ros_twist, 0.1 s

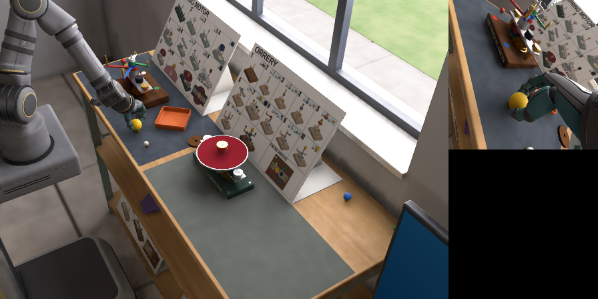R 396 35 35, 0 0 -100, 85 53 0, 31, tips 13 17 104, 20 60 105, 6 60 105. Base. Camera 1 -1200 1043, 38 64 -66, 86 -51 0

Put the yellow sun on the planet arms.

twist: {linear: {x: 0.001, y: 0.007, z: 0.069}, angular: {x: 0.00, y: 0.00, z: 0.04}}
gripper: {position: 0.016}
thumb: {thumb_x: 0.000, thumb_y: 0.000, thumb_z: 0.000}
index: {index_x: 0.000, index_y: 0.000, index_z: 0.000}
middle: {middle_x: 0.000, middle_y: 0.000, middle_z: 0.000}
cmd_vel: {linear: {x: 0.000, y: 0.000}, angular: {z: 0.00}}
